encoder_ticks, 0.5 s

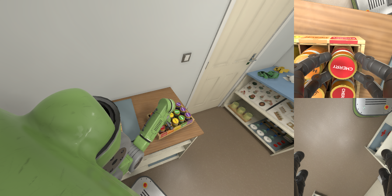R joints 30 -36 89 65 105 165 -15, 379 -370 1065, 0 0 -100, 0 100 0, 126, tips 18 -74 147, 18 74 147, -18 74 147, -18 -74 147. L joints 4 -18 48 83 120 148 94, 440 222 958, 1 0 -100, -92 38 0, 37, tips 19 26 146, 18 -27 145, -18 -26 146, -18 27 146. Torso joints 826. Base. Head 42 47. Camera 91 53 1672, 51 46 -73, 67 -74 0
2391,1642,3063,2784,3240,3925,1873,126,18,-74,147,18,74,147,-18,74,147,-18,-74,147,2092,1842,2596,2991,3413,3728,3115,37,19,26,146,18,-27,145,-18,-26,146,-18,27,146,826,0,0,2048,2526,2584

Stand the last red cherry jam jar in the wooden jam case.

2391,1643,3063,2783,3240,3925,1873,126,18,-74,147,18,74,147,-18,74,147,-18,-74,147,2017,1836,2791,2860,3259,3902,3036,75,18,47,146,18,-47,146,-18,-47,147,-18,48,146,826,0,0,2048,2524,2583
